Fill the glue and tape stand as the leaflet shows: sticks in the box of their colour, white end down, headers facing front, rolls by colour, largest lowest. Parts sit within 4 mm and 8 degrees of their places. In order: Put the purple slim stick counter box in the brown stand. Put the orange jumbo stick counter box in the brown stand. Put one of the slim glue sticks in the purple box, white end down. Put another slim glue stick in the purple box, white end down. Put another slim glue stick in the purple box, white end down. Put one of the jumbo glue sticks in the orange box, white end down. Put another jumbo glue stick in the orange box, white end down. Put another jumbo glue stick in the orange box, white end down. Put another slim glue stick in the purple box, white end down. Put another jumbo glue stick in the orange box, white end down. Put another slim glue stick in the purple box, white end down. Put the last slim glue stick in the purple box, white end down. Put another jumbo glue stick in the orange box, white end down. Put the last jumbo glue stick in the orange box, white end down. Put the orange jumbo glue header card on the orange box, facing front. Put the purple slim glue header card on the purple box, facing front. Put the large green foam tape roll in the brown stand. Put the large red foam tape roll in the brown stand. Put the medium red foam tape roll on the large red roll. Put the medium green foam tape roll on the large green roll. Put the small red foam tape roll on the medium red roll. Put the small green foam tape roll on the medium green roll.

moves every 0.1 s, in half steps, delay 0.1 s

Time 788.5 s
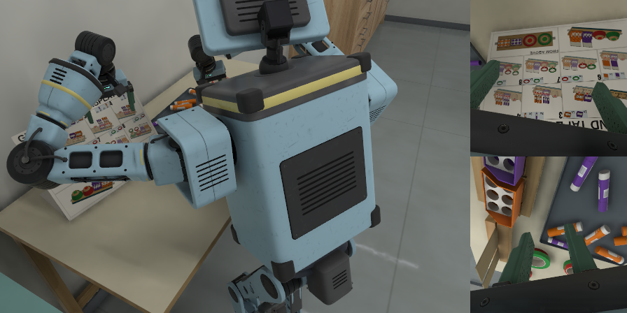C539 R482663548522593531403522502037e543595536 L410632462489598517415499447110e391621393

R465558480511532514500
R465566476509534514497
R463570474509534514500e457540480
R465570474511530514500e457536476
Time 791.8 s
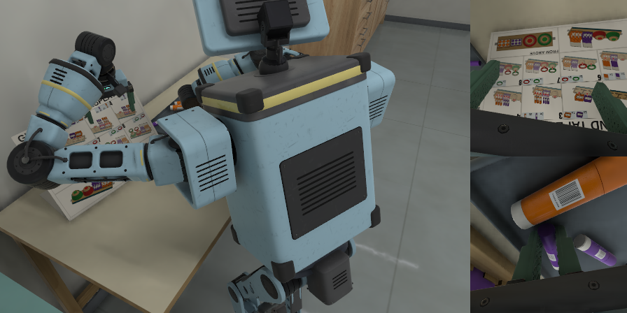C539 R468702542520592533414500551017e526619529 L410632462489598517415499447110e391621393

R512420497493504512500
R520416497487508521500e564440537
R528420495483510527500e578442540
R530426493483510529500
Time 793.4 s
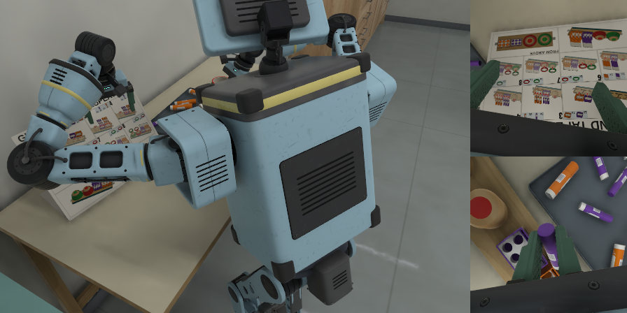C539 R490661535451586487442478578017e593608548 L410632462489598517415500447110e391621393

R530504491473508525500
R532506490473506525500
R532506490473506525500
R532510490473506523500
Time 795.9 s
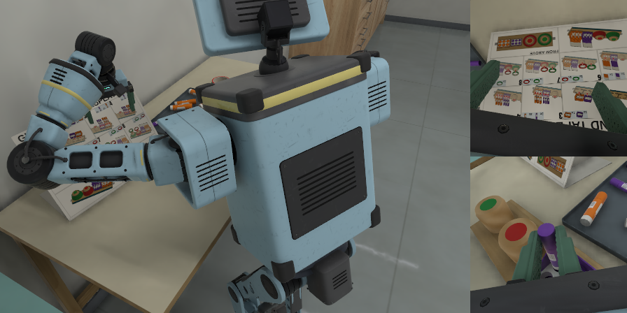C539 R497675526417539461458499591017e617636541 L410632462489598517415499447110e391621393

R500508500
R500510500
R500508500
R500504500
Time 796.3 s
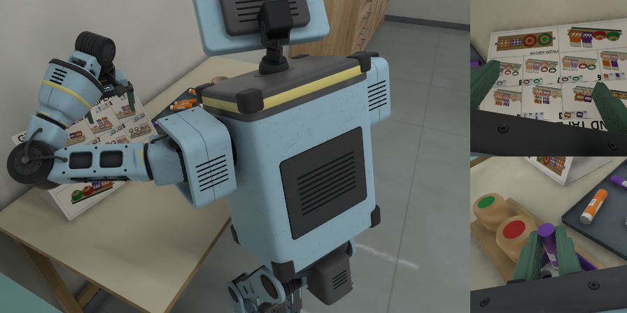C539 R497677526417539461458499591017e617637541 L410632462489598517415499447110e391621393

R500502500
hold
hold
R500506500
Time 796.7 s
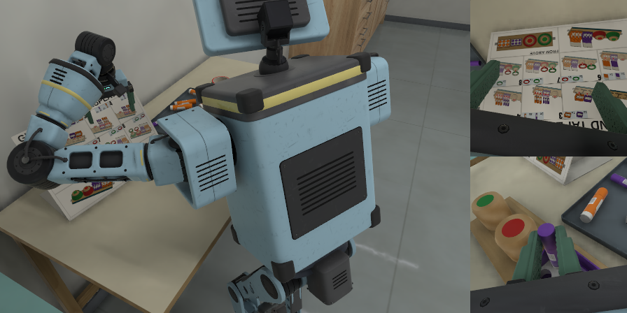C539 R497677526417539461458499591017e616638541 L410632462489598517415499447110e391621393

R500514500
R500516500
R500512500
R500508500
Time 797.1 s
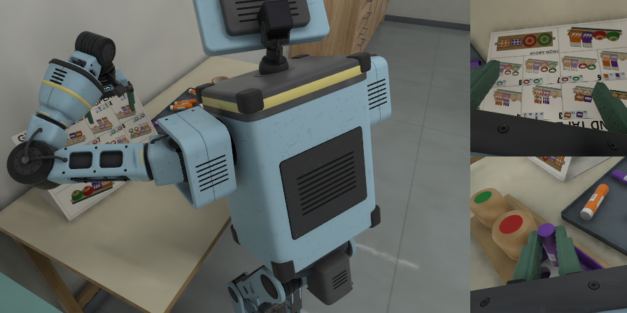C539 R497680526417539461457499590017e616639540 L410632462489598517415499447110e391621393

R500506500500500500510
R500504500500500500506
hold
hold
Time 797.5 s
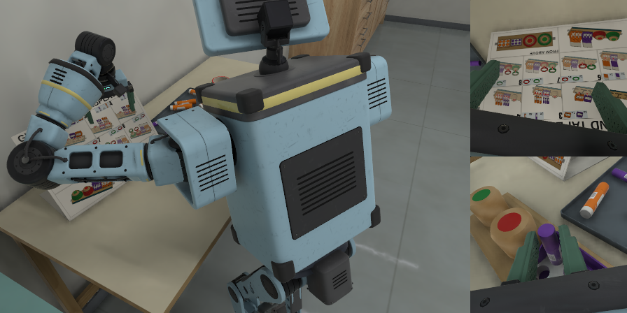C539 R497681526417539461457499590023e616640540 L410632462489598517415499447110e391621393

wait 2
R508482504
R514462507
R517448513506498502500
R511446518512496501507
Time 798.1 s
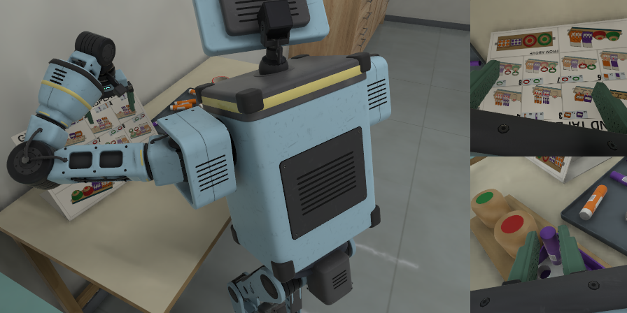C539 R499677527417539461458499591023e618638540 L410632462489598517415499447110e391621393

R497464520522492503500
R483488517530488505500
R475502515534486504500
R473504517534486504500
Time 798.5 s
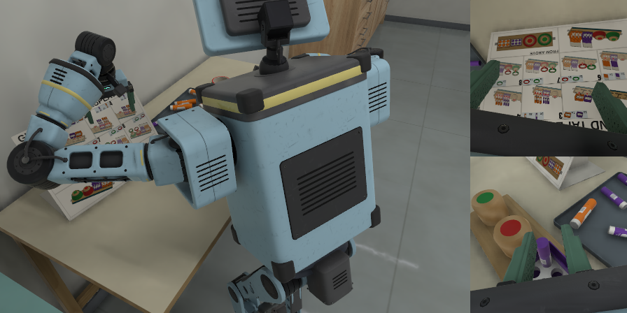C539 R498670530418543463453484586030e618634541 L410632462489598517415499447110e391621393

R475502517534486502500e469486515
R477502517534486502500e469482515
R475502515534486502500
R475504517532486502500
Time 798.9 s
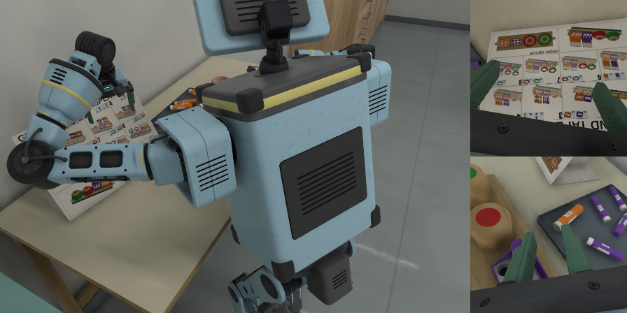C539 R493670534421551467444461573030e611631544 L410632462489598517415499447110e391621393

R475502517532484502500
R475502517534482502500
R477502517532482500500
R477502517532484500500
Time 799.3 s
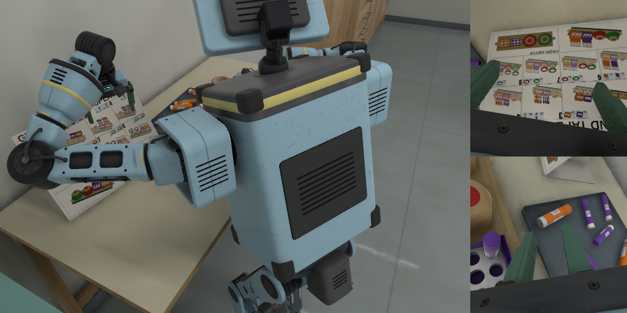C539 R487671537424557471437444554030e604630547 L410632462489598517415499447110e391621393

R475502515532482500500
R475502517532480500500
R477502517530480501500
R477502517530480501500
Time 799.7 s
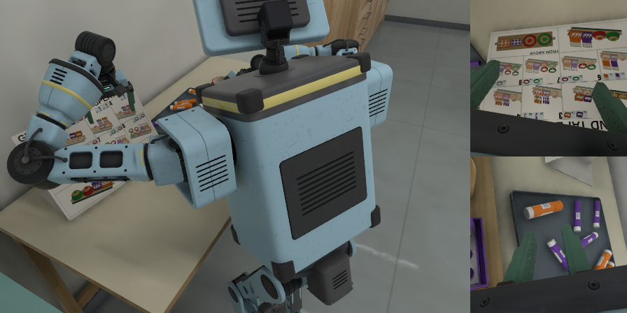C539 R482671541427564475431433529030e597628548 L410632462489598517415499447110e391621393

R477502515530480499500
R475502515530480499500
R475504517530480499500
R475502517530478499500e466484504
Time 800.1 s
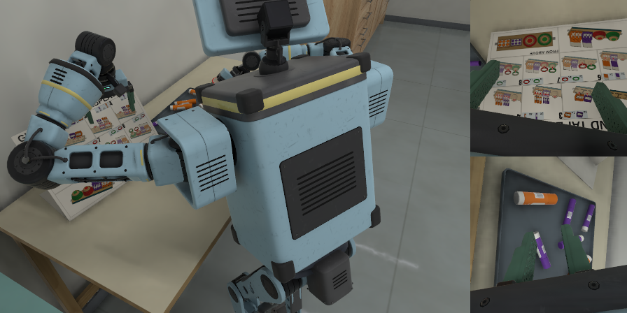C539 R476671545431570480429430502030e590627550 L410632462489598517415499447110e391621393

R477502517530478499500
R477504517530478499500
R477510515528478497500
R477510515528478495500
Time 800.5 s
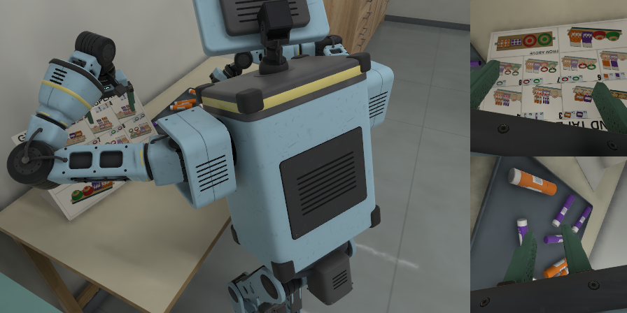C539 R471672549435574485430434474030e582625550 L410632462489598517415499447110e391621393

R475510517528476495500
R475512517528476497500
R477514515526476497500
R477516515526476495500
